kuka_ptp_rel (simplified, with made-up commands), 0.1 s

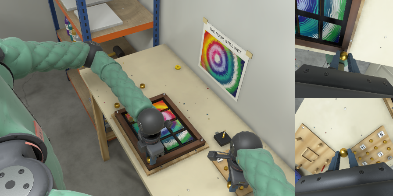R joints 90 57 -111 118 -101 71 -85, 652 -285 111, -1 0 -100, 55 83 0, 24. L joints 57 29 -85 126 59 -97 90, 491 -30 71, 0 0 -100, -6 -100 0, 24. Torso joints 780. Base. Camera 144 -590 1029, 37 61 -70, 85 -52 -1

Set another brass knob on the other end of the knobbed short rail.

R: GRIP(0.2)
L: PTP_REL {A1 -0.23, A2 0.06, A3 -0.15, A4 -0.23, A5 -0.33, A6 0.24, A7 -0.20}
L: GRIP(0.2)
